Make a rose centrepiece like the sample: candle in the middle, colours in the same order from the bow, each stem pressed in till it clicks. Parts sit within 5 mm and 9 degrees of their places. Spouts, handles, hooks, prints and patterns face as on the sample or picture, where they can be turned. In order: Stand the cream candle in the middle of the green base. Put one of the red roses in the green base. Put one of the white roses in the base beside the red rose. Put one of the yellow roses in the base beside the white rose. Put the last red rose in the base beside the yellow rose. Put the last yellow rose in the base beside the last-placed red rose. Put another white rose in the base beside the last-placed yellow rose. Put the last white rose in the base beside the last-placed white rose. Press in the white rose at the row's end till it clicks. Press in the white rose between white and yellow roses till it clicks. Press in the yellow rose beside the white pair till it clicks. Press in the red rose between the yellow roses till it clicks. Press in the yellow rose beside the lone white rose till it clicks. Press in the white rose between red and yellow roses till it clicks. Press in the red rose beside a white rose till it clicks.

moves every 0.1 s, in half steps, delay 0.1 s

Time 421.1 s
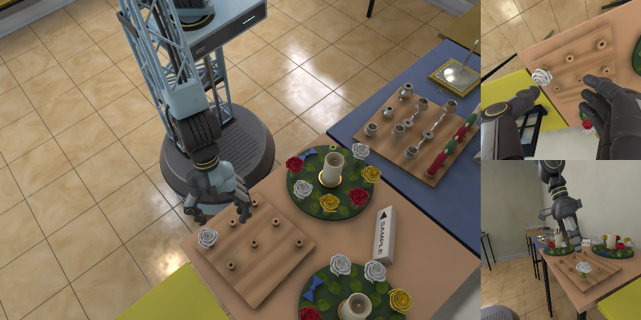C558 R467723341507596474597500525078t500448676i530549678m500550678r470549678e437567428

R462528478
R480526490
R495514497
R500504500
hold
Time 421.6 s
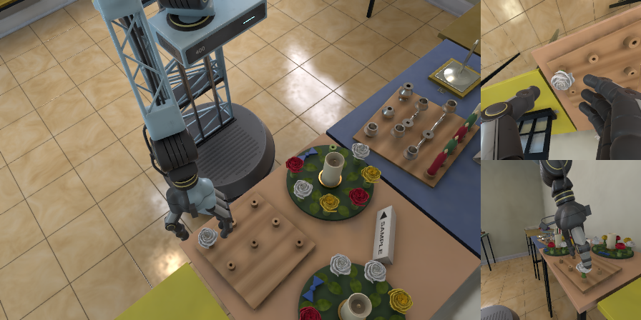C558 R457729335507596474597500526078t500448676i530549678m500550678r470549678e430572423

hold
hold
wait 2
R500522500t500504500i500496500m500497500r500496500
R502544500t500507500i500493500m500493500r500493500
R502554500t500510500i500490500m500490500r500490500
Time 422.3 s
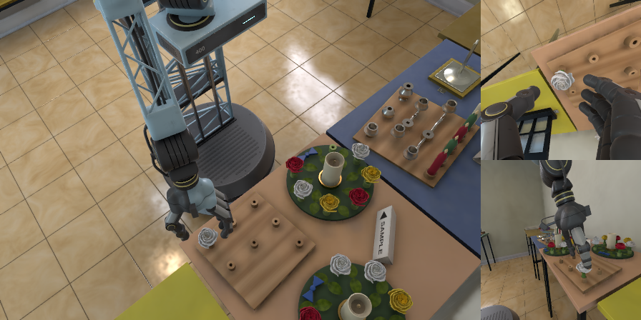C558 R457730335507596473597500525078t500448676i530549678m500549678r470549678e431573422

R502546500t500512500i500488500m500488500r500489500
R500528502t500512500i500488500m500488500r500488500
R500512500t500512500i500489500m500488500r500488500
Rt500512500i500489500m500488500r500488500
Rt500499500i500489501m500500499r500489501
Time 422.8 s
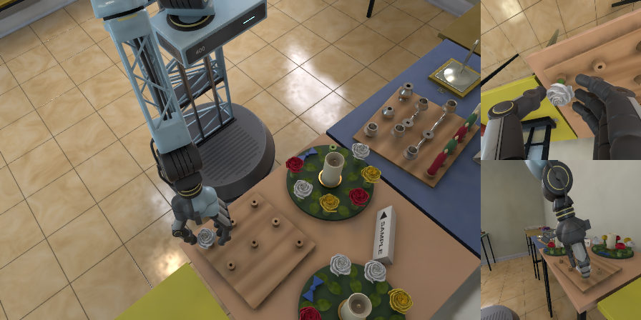C558 R457740335507596474597500525050t500462676i530533678m500535678r470533678e433578416

Rt500502499i500502500m500497499r500502500
R500502500t500505498i500503499m500495498r500503499
Rt500508498i500504499r500504499
hold
Rt500507499i500499500m500493499r500499500
